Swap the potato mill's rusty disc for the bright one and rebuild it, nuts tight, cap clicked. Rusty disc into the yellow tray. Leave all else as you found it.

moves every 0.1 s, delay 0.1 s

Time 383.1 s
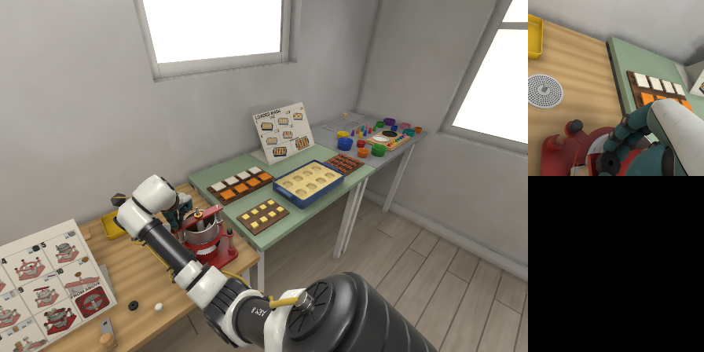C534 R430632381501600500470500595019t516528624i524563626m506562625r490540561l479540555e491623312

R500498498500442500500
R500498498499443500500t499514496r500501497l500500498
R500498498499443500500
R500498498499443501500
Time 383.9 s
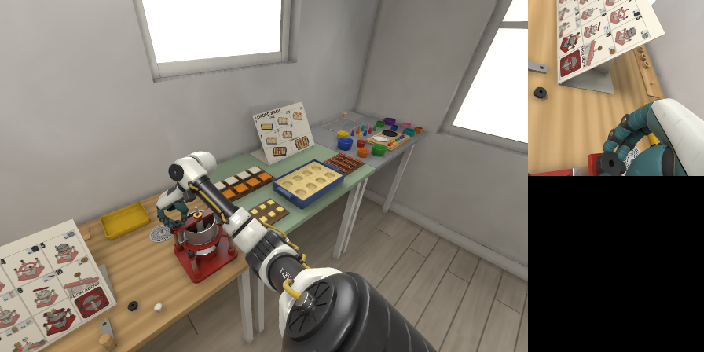C534 R429632381501600501404501471019t515528624i524563626m506562625r490542557l478541551e498606333

R501497498500490500500t500499500i500501500m500501500l500499501
R502498499500518500500t500497500i500504500m500503500
R502498498500540500500t500496500i500505500m500505500
R502498498500551500500t500494500i500508500m500508500r499500503l501499502
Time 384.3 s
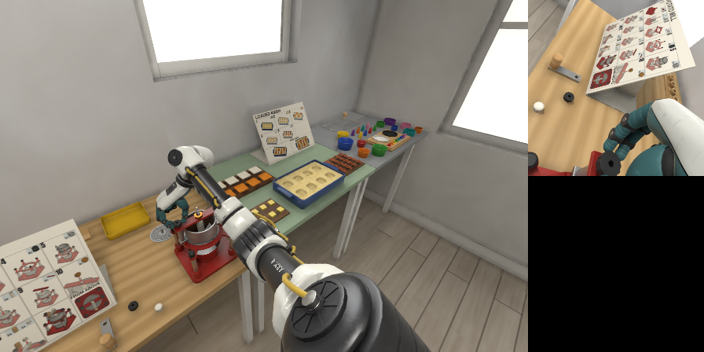C534 R430632380500600500405500467024t515526624i524565625m506565625r491541557l478540552e502608332

R500498498500555500500t500497500i500505500m500507500r499499504l501499505
R498499499500556500500t500499500m500504500
R498499499501557500500m500501500r500499505
R499499499501558500500t500501500m500499500r500500504l500500502
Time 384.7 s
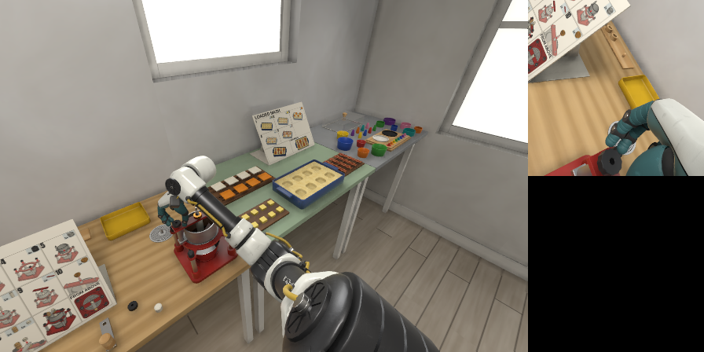C534 R429632381500600499409500540035t515522624i524571625m506572625r490540561l479539557e504619323

R500499498501559500500r500500504l500500502
R500498499500559499500
R500498499500559499500l500500501
R500498499500560499500
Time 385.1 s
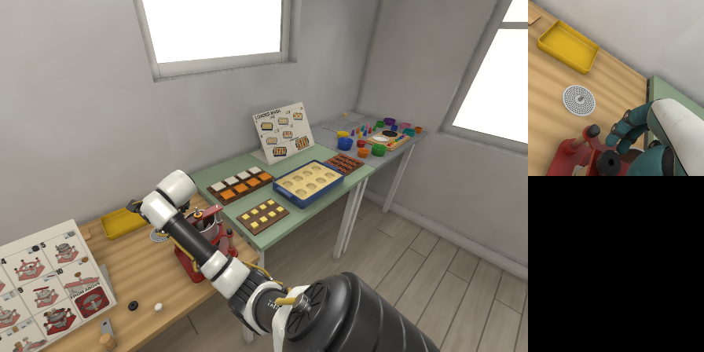C534 R430632381499600499466500594033t515523624i524571625m506571625r490540566l479539559e487623310

R500499498500560499500t500504500i500496500m500497500
R500498498500560498500t500505500i500495500m500495500
R500498497500559498500t500505500i500495500m500495500
R500498497500542498500t501500500i500495500m500495500
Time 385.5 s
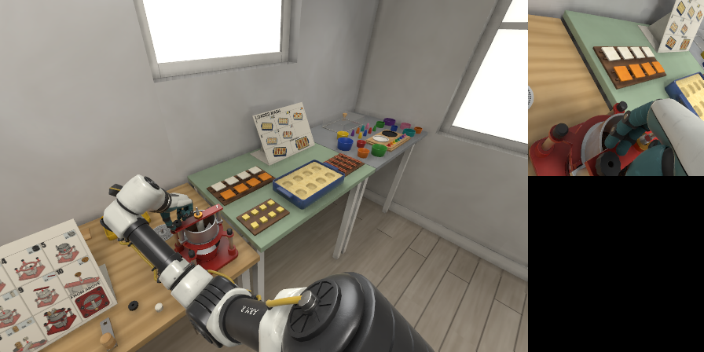C534 R430632381499600500546501589027t514526625i524567625m506568625r490540566l478539559e470613308

R501498498500519499500i500495500m500495500
Ri500495500m500495500
Ri500499500m500495500
Rt500502500i499498500m500499500
